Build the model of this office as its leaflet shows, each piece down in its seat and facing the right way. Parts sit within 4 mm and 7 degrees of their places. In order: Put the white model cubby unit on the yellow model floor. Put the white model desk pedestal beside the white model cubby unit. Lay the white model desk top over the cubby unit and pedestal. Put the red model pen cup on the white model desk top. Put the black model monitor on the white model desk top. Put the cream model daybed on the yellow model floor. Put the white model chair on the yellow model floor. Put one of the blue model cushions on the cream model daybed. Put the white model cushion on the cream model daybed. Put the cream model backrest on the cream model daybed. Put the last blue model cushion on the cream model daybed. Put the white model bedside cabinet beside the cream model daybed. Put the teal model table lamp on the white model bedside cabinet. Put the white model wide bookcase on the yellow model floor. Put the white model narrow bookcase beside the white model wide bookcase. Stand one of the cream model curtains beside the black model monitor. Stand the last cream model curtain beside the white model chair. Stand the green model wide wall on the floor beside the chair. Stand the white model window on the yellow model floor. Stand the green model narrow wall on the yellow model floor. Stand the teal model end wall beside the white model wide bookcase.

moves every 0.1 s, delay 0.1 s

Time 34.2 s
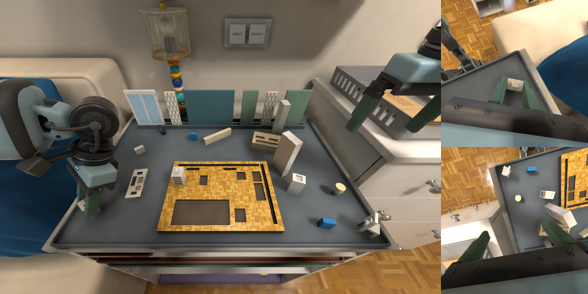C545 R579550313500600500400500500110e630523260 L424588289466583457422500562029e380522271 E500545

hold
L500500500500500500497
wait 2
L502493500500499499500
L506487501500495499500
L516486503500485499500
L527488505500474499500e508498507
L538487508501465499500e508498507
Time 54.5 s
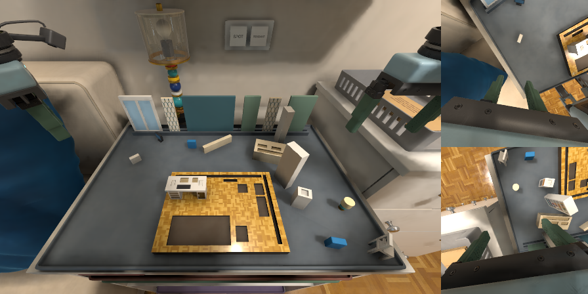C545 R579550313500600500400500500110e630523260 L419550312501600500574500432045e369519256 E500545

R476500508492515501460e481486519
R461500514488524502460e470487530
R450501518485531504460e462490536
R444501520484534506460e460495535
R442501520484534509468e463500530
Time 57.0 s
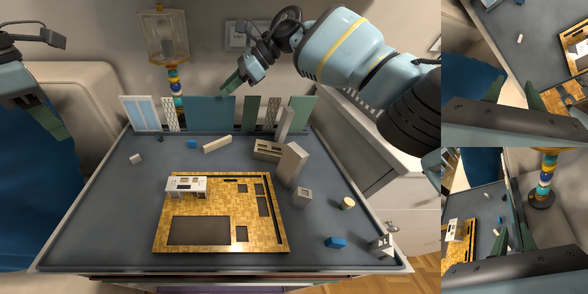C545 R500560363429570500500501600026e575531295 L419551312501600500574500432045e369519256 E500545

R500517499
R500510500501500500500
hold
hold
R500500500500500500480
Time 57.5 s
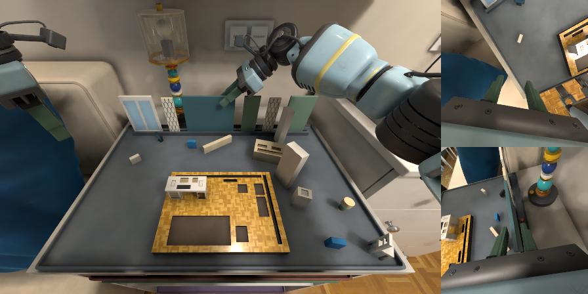C545 R500564363428570500500500600026e576533295 L419551312501600500574500432045e369519256 E500545

hold
hold
hold
hold
hold
R500489500500500500497
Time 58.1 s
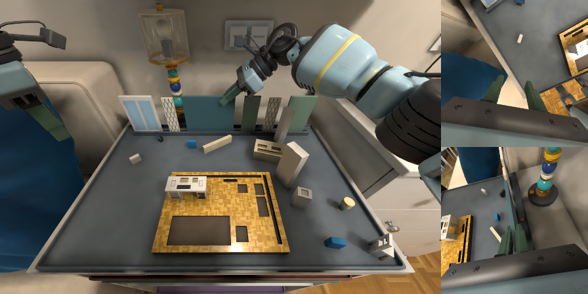C545 R500564363428570500500500600008e576533295 L419551312501600500574500432045e369519256 E500545

R500478499
R500473492499500500500
R500476483498500500500
R501480469496500500500
R502484456494500499500e535487489
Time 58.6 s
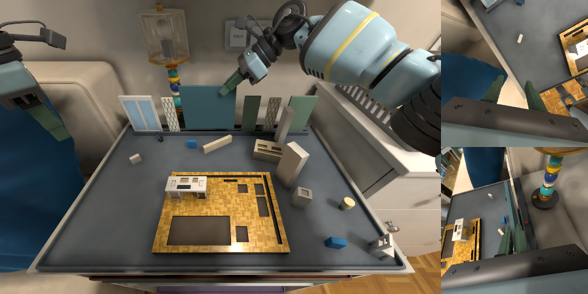C545 R500553355429570498500503600007e582527293 L419551312501600500574500432045e369519256 E500545

R501486448493500499500e536485486
R500486444492500499500
R501487444492500500500
R501492447493500500500
R501508457494500500500
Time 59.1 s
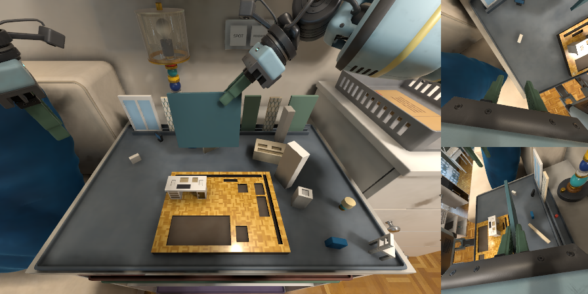C545 R500545327430570489501516599007e599521286 L419550312501600500574500432045e369518256 E500545

R500524469495500500500
R500528485
R500522495
R500511499
R500503500
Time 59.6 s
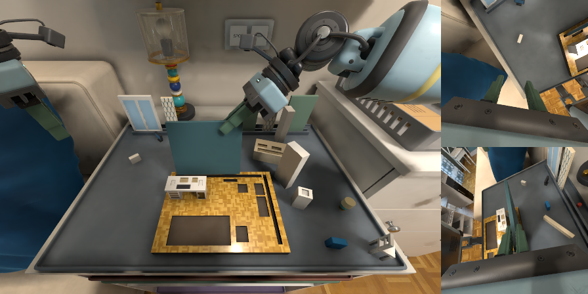C545 R500556318430570486501520598007e604525284 L419550312501600500574500432045e369518256 E500545

hold
R500500500
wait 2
R501501500499500501500
R501503500
R501504500
R500504500
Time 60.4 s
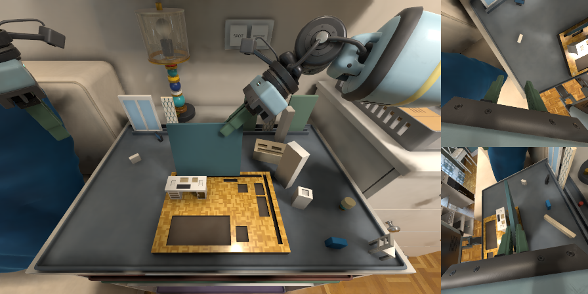C545 R500557318429569486501521598007e604526284 L419550312501600500574500432045e369518256 E500545

R499502502
R497500502501500500500
R497499498504500500500e501493498
R499499493507500500500
R501500491509500500500
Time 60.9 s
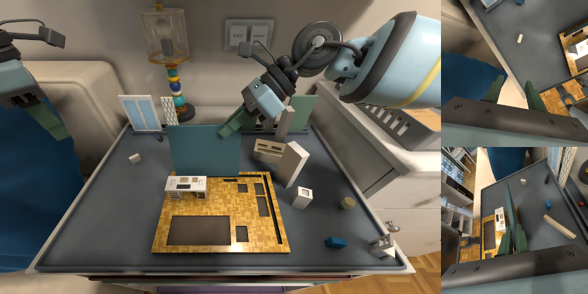C545 R500558318430570488500518598007e605525284 L419550312501600501574500432045e369518256 E500545

R501501490510500500500
R502502490510500502500
R503504490509500503500
R503505494505500502500
R502505497
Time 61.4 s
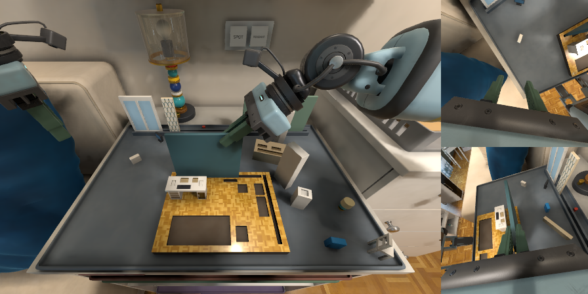C545 R501560312428569500500501600007e611525280 L419551312501600500574500432045e369519256 E500545

hold
hold
hold
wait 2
R500501500500500500511
hold
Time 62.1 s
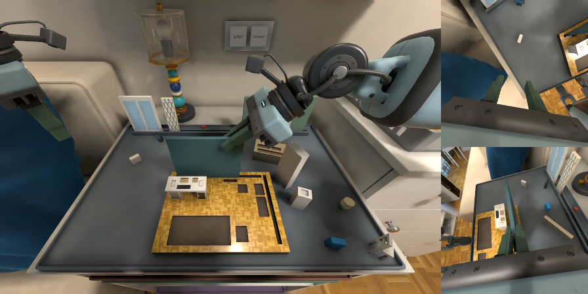C545 R501561312428569500500500600010e611525280 L419551312501600500574500432045e369519256 E500545

hold
hold
R500493500
R500482500
R500472500
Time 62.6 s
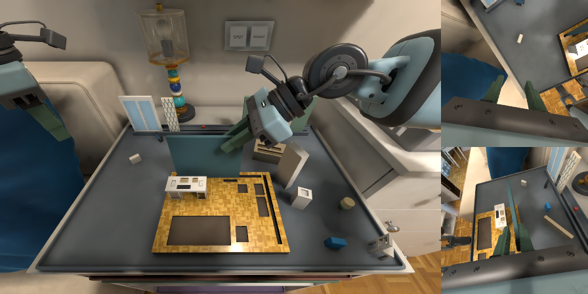C545 R501560312428569500500500600018e611525279 L419551312501600500574500432045e369519256 E500545

R500467501500501500500
R497477508500506500500e495483498
R492495521500515499500
R488510533500524499512
R486517541500530499500
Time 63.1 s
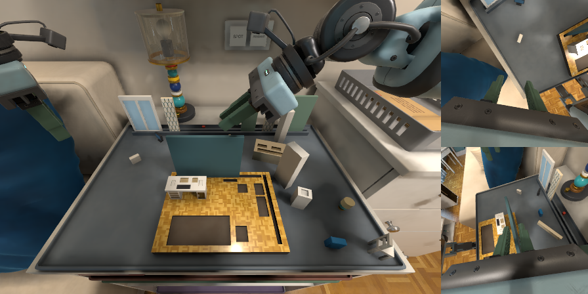C545 R499549316429570508511500599018e608517279 L419550312501600500574500432045e369519256 E500545

R486519544500533499500
R487519544500534499500
R487519543499534499500e457480510
R487520546499536499500e454502519
R487522550499539498500e446512522
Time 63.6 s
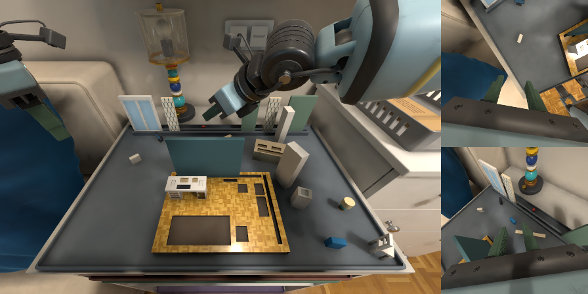C545 R492558339446572545565501576030e591505283 L419550312501600500574500432045e369519256 E500545

R487524551499540499500
R487525548499538499500
R489528540500533499500
R492536530500527499500
R495538519500518500500
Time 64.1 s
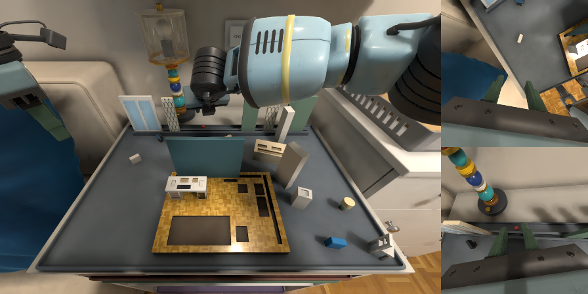C545 R485572364487574566598500518030e559514292 L419551312501600500574500432045e369519256 E500545

R498532510500509500500
R500521503
R500510500500501500500
hold
hold
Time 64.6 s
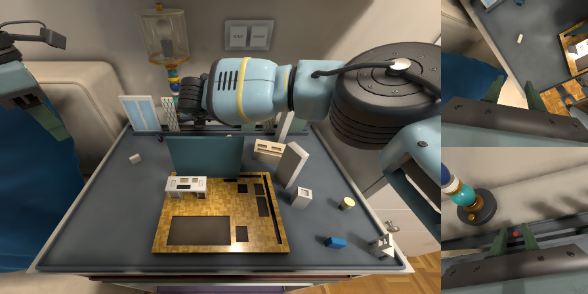C545 R483585369499574567600500501030e548524294 L419551312501600500574500432045e369519256 E500545

R500500500
hold
hold
hold
hold
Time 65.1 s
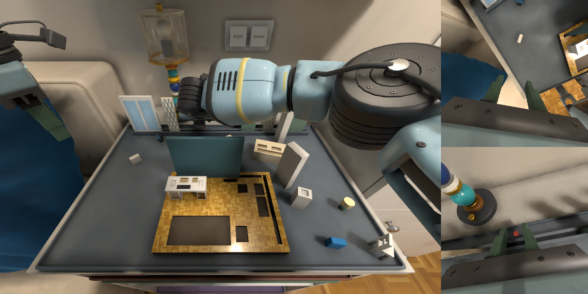C545 R483585369499574567600500501030e548524294 L419551312501600500574500432045e369519256 E500545

hold
hold
R500508500
R499516500
R498519500
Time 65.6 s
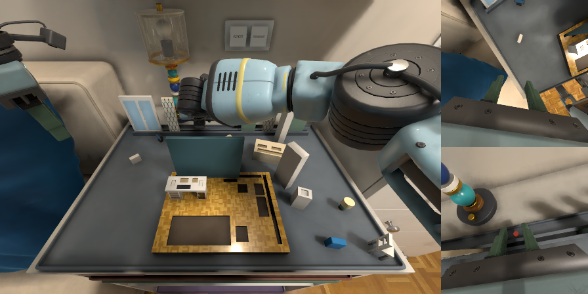C545 R483588369499574567600500501030e548526294 L419551312501600500574500432045e369519256 E500545

R499515501e496506500
R500509500
R500503500
hold
R500500500500500500479
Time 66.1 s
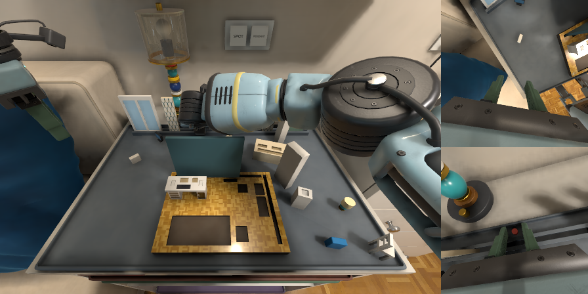C545 R483593369499574567600500501030e546528294 L419550312501600500574500432045e369518256 E500545

hold
R500500500
hold
hold
hold
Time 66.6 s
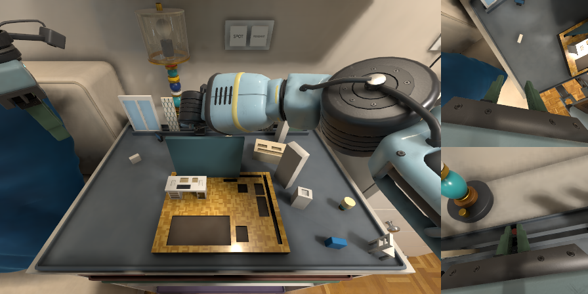C545 R483593369499574567600500501011e546528294 L419550312501600500574500432045e369519256 E500545

R500487500
R500471499
R499455493500498500500
R498448485501495501500
R497454470502491503500e526462492
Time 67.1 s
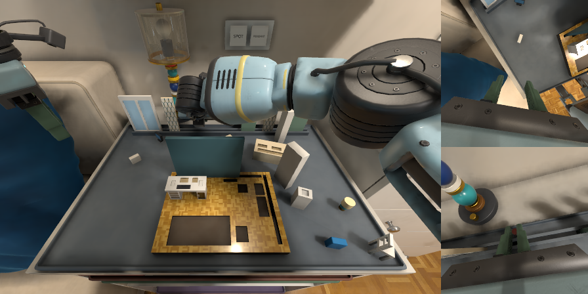C545 R483579367498574567600501503011e551518292 L419550312501600500574500432045e369518256 E500545

R496465456502487504500
R494472448502484504500
R493473443502482505500
R493474441501482505500
R493474441501482505500e534491492
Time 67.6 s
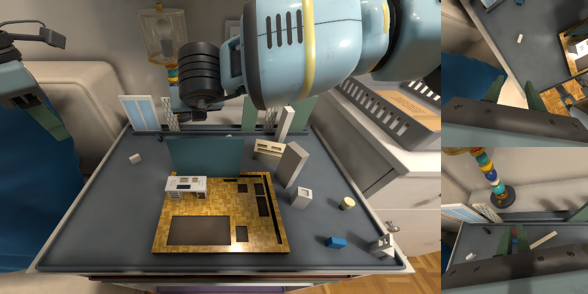C545 R480562345476570567596507527011e566504288 L419550312501600500574500432045e369519256 E500545

R493475441501482505500e532503497
R494475440501482505500e529507498
R497485442500482505500e525505496
R500500448500484504500
R504519463500489503500
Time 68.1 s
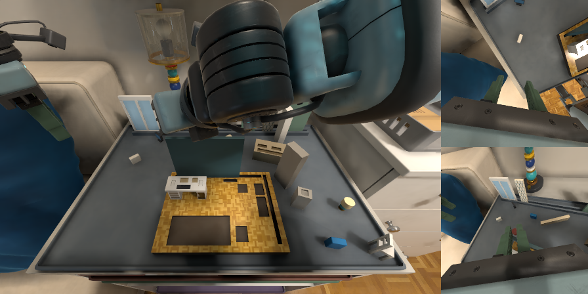C545 R478549310447565555579515559011e585504284 L419550312501600500574500432045e369519256 E500545

R508536482
R511545495e508527510
R511546498500499500500e507528509
R509538498e505525507
R507529498e503520505
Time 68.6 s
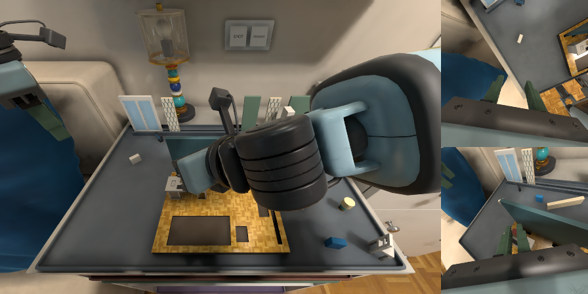C545 R482566302442564551574516565011e589515288 L419551312501600500574500432045e369519256 E500545

R504517499e503512503
Re500505501
hold
R500500500
hold
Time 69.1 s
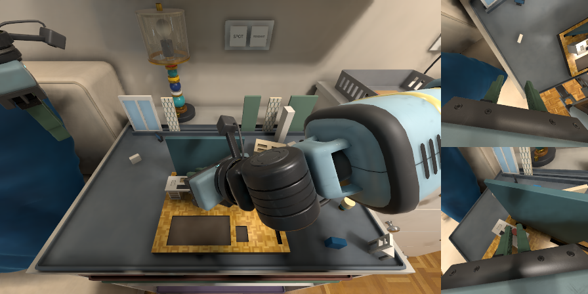C545 R484574301442564551574516565011e590521290 L419550312501600500574500432045e369519256 E500545

hold
R499501501
R499503501
R499504501
R500503500
R501502500
R503501500
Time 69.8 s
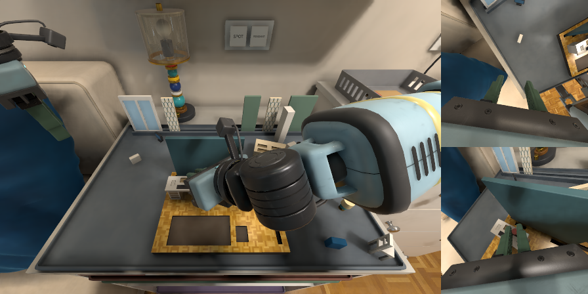C545 R484576302442564551574516565011e589522290 L419550312501600500574500432045e369519256 E500545

R502501500499500495500
R499501500499500489500
R497501500500500486500
R498501500500500487500e476477498
R499501500500500492500
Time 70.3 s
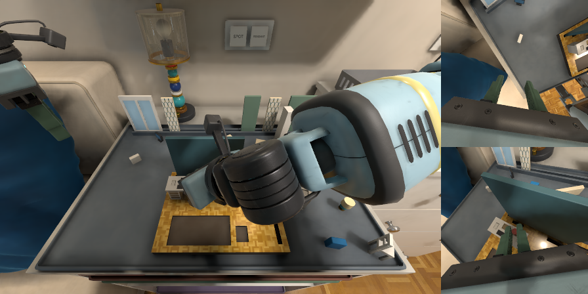C545 R484576302454573550576503565011e582513290 L419550312501600500574500432045e369519256 E500545

R500501500
R500501500
hold
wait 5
R500501500500500500511
hold
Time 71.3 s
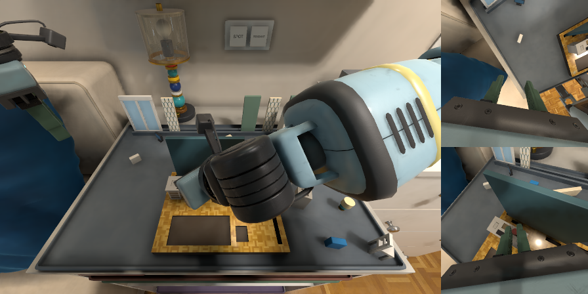C545 R484577302456574550576501565021e580512290 L419550312501600500574500432045e369519256 E500545

hold
hold
R500493500
R500481500
R500465500
R500452500
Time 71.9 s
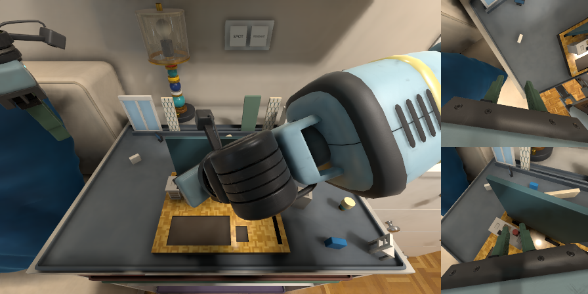C545 R484573302456574550576501565022e581510289 L419550312501600500574500432045e369519256 E500545

R503447502500494500504
R510451506499484499500
R516464510499476499500
R518483511500473499500
R519497512500471499500e531538502
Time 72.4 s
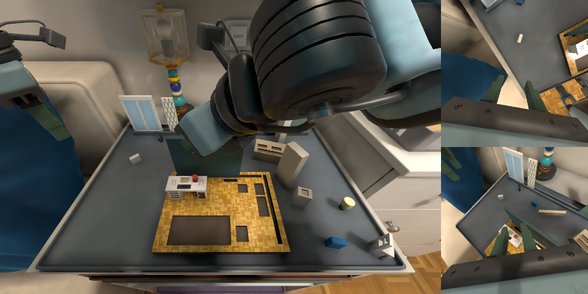C545 R488548305446575538557501582026e598507281 L419550312501600500574500432045e369519256 E500545

R520501512500470499500e524550507
R521503512500469499500e514556510
R521505511500471499500e504553510 Le500500500
R516510508500478499500e498540508
R509513505501487499500e500524503
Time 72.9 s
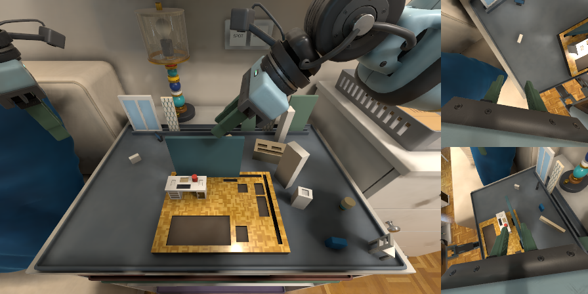C545 R500549311435576504508501600026e604533285 L419550312501600500574500432045e369518256 E500545

R503510502
hold
hold
R500500500500500500500
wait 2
R499501500
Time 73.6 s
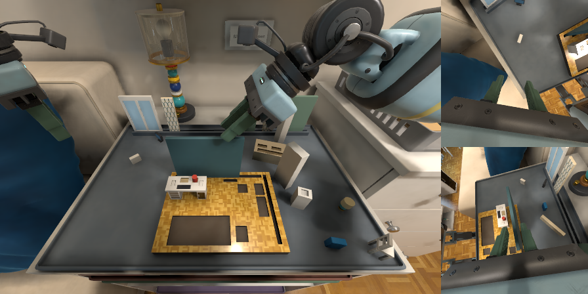C545 R501552312435576500500500600026e605536286 L419551312501600500574500432045e369519256 E500545

R499509500
R499517500
R500519500
R500517500
R500510500
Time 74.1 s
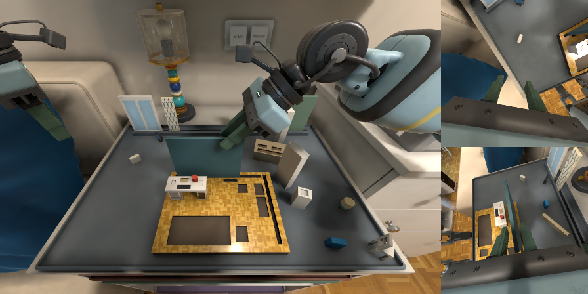C545 R501560312436576500500500600026e605540285 L419551312501600500574500432045e369519256 E500545

hold
hold
R500500500500499500481
hold
hold
hold
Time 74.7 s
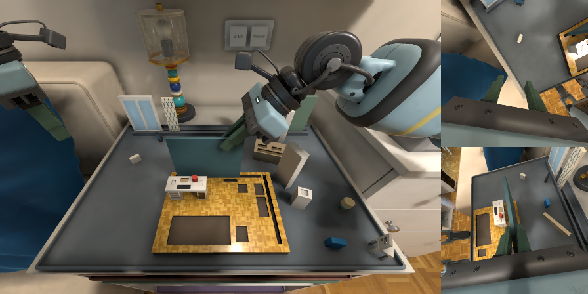C545 R501561312435576499499500600008e605541285 L419551312501600500574500432045e369519256 E500545

R500500500500500500497
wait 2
R500489500
R500480502
R499482511502500500500
R499490524503500499500
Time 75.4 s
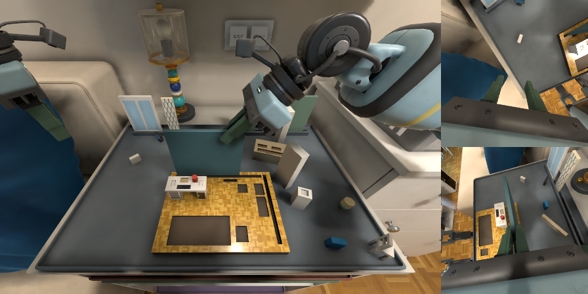C545 R501555313436576500499500600007e605539286 L419550312501600500574500432045e369519256 E500545

R499492541506500499500
R499493555508500499500e479493510
R498493561508501500500e475492511
R498494563509501500500e472494511
R498501557509500499500e470497511
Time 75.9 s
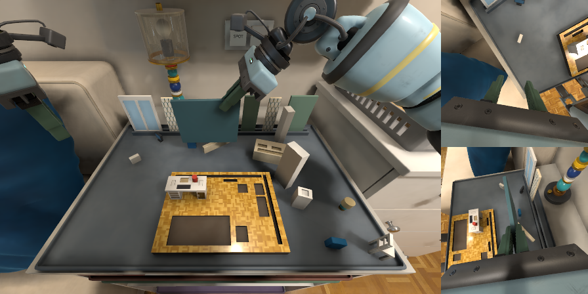C545 R500551339437577509500488599007e595535290 L419550312501600500574500432045e369519256 E500545

R498510548507500499500e476502507
R499518529504500500500
R500520513
R500513503
hold
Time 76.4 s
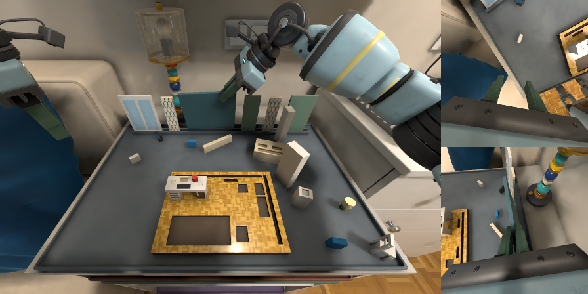C545 R499558356438577515499480598007e584537294 L419550312501600500574500432045e369518256 E500545

hold
R500500500
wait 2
R500501500501500501500
R500503500
R500504500
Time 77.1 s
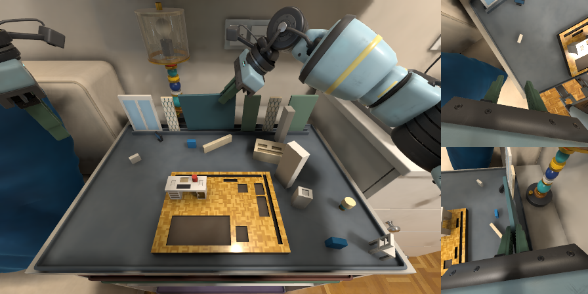C545 R499559356438576516499479598007e585538294 L419550312501600500574500432045e369518256 E500545

R499503500
R498502498
R497502498
R498501502496500500500
R499499507492500500500
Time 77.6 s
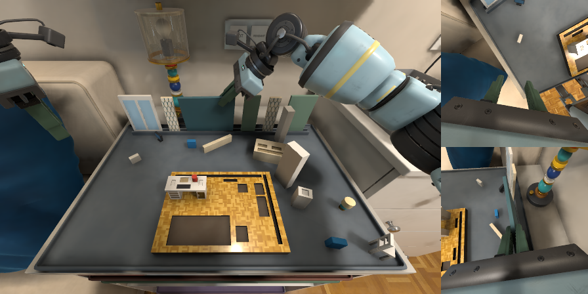C545 R498561356437576516499479598007e585539294 L419550312501600500574500432045e369518256 E500545

R499499510491500500500
R500500510491500500500
R502501510491500502500
R503503510492500503500
R503507507495501502500
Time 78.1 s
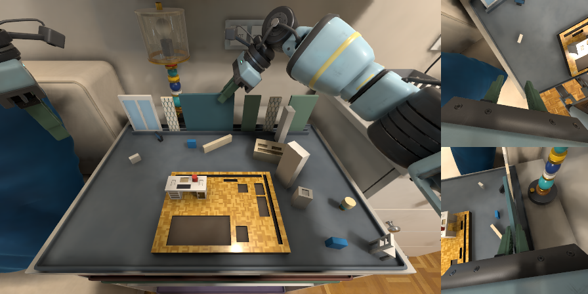C545 R499561361436577502500497600007e572537296 L419550312501600500574500432045e369518256 E500545

R502509503
hold
hold
R500500500
hold
hold
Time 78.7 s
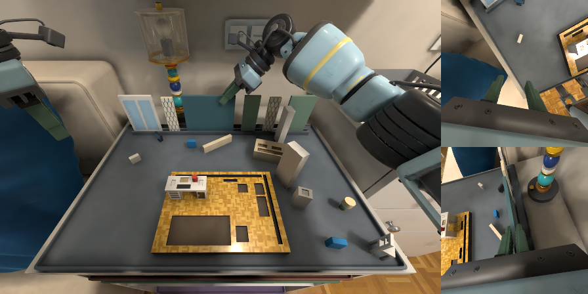C545 R499564363436577500500500600007e572538296 L419550312501600500574500432045e369518256 E500545

R500500501500500500511
hold
hold
hold
R500493499500500504500
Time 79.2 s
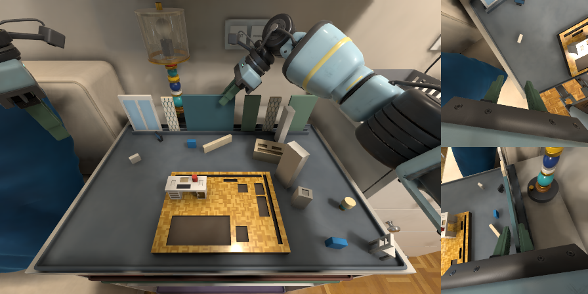C545 R499564363436577500500500600018e571538296 L419550312501600500574500432045e369518256 E500545

R499480499500500510500
R500471500500500513500
R500469500500500513500
R499477500500500510500
R499490500
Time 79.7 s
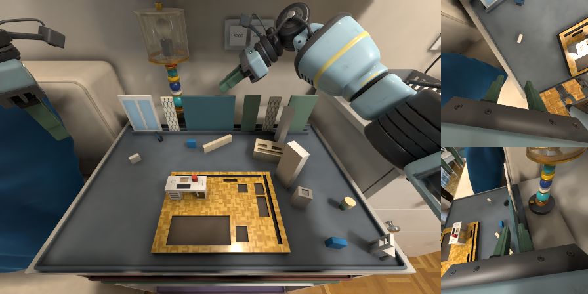C545 R499552363423563500500500600018e575538296 L419550312501600500574500432045e369518256 E500545

hold
hold
hold
hold
hold
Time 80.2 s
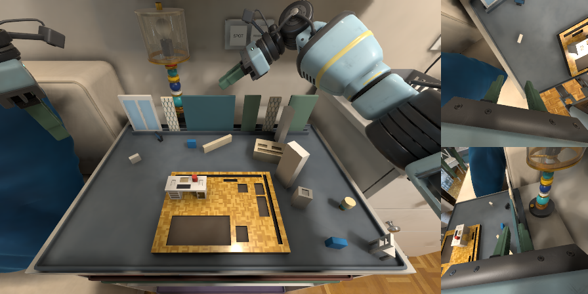C545 R499550363421562500500500600018e575538296 L419550312501600500574500432045e369518256 E500545

hold
hold
hold
hold
hold
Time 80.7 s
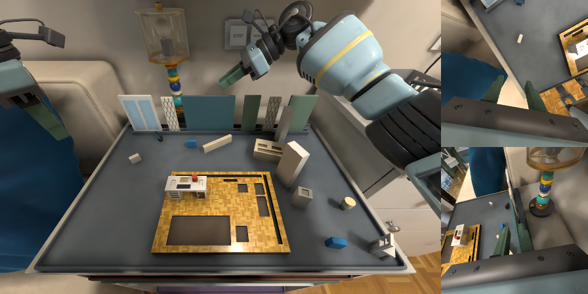C545 R499550363421562500500500600018e575538296 L419550312501600500574500432045e369518256 E500545

hold
hold
hold
hold
hold
